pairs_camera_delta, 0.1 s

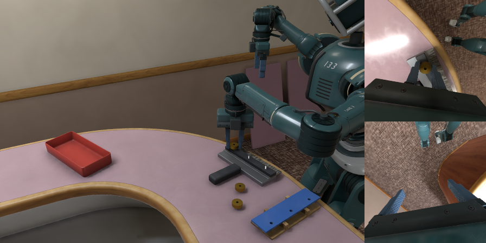R 314 -210 1295, 5 89 45, -5 45 -89, 110. L 169 75 1039, 4 89 46, 99 2 -12, 28. Base. Camera 590, -5 -89 -45

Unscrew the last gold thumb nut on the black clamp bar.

R: position x=+0 y=+0 z=+0 | L: position x=+0 y=+1 z=+1 rotation rx=-1.3 ry=-25.7 rz=-13.6 grip=-5 | base forward=+0 left=+0 turn_left=+0.0
